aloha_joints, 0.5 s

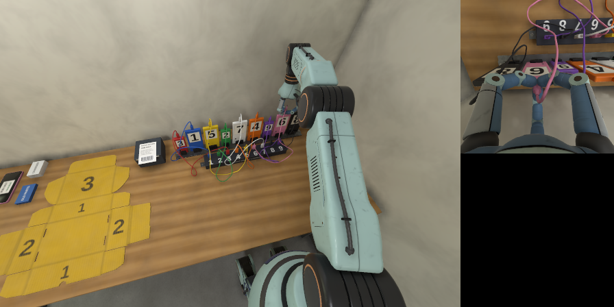R joints 18 59 35 0 89 -76, 593 -210 943, -20 3 -98, 53 85 -8, 5, tips 0 -9 131, 8 4 131, -11 7 132. Torso joints 270. Base. Camera 42 193 1509, 56 -14 -81, -24 -97 0
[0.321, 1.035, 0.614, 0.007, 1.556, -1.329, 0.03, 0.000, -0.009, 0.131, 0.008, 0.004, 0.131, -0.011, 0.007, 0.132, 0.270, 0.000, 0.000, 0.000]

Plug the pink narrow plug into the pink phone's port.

[0.321, 1.048, 0.605, 0.008, 1.552, -1.329, 0.00, 0.000, 0.002, 0.124, -0.006, -0.003, 0.120, 0.004, -0.002, 0.120, 0.270, 0.000, 0.000, 0.000]
